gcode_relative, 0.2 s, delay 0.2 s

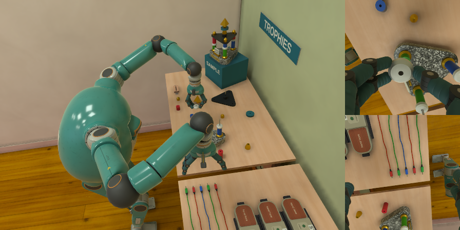R 432 -382 307, 0 1 -100, -99 14 0, 126, tips 0 -75 146, 12 74 147, -12 74 147. L 500 106 199, 0 0 -100, 90 -44 0, 25, tips 0 21 145, 12 -21 147, -12 -22 146. Base. Camera 334 -902 1056, 2 75 -66, 99 -13 -11

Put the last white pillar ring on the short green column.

T2 G91 G1 X-3.9 Y-10.8 Z-10.3 A0.0 B0.0 C0.0 S10.5
